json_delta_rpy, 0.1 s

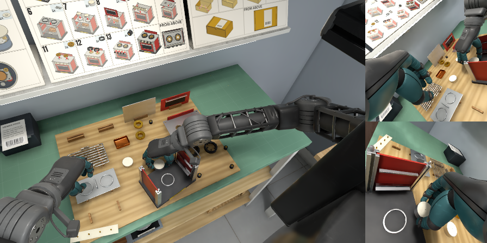R 444 27 61, 2 2 -100, 57 82 2, 32, tips 15 21 125, 24 68 126, 6 68 125, -10 40 61. L 434 251 210, 20 -17 -96, -74 62 -26, 15, tips 15 -32 124, 24 -62 125, 7 -62 125, -10 -40 66. Base. Camera 113 222 798, 48 -39 -79, -55 -83 9

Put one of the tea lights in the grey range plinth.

{"right": {"position": {"x": -15.4, "y": -1.5, "z": 0.3}, "rotation": {"roll": 0.0, "pitch": 0.4, "yaw": -1.7}, "grip": 0.18}}
